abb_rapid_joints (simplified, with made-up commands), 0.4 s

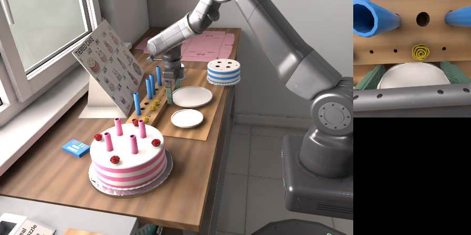R joints 26 57 64 0 59 -26, 586 -330 27, 0 0 -100, 0 -100 0, 110. Torso joints 404. Base. Camera 282 734 612, 23 -81 -53, -97 -24 -6
MoveAbsJ [26.0,57.2,63.8,-0.3,59.0,-26.0], v10, fine, tool0;
g_MoveTo 110.0;
Set_torso [404.5];
Set_base [0.0,0.0,0.0];

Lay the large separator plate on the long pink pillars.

MoveAbsJ [27.1,55.0,68.6,0.2,56.2,-28.2], v60, fine, tool0;
g_MoveTo 109.9;
Set_base [0.2,0.0,0.0];
